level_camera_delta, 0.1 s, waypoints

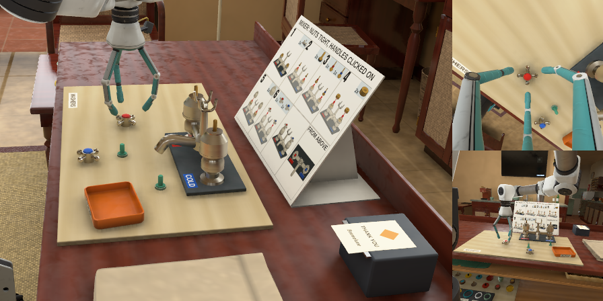R -202 565 1314, 0 100 0, 48 0 -88, 71, tips 0 -42 200, 36 21 199, -36 21 199. Base. Camera 626, 3 45 89, 100 -6 0

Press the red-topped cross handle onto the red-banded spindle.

R500531499499503499499t500500500i500500500m500500500 B501500500
